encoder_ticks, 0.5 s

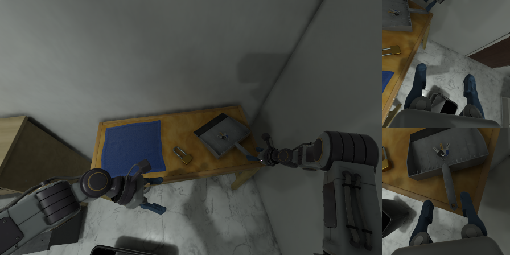R joints 109 31 -25 91 -43 7 130, 418 -397 730, 54 20 -82, 34 -94 -1, 52. L joints 134 27 33 113 -6 -39 102, 336 38 936, -22 -69 -69, -97 10 21, 72. Torso joints 400. Base. Camera 226 -22 1429, 51 -17 -84, -32 -95 0
3285,2397,1762,3087,1559,2133,3522,52,3567,2359,2418,3335,1977,1608,3214,72,400,0,0,2048

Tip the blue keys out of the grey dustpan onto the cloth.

3238,2389,1806,3022,1589,2127,3561,52,3567,2359,2418,3334,1977,1606,3214,72,400,0,0,2048
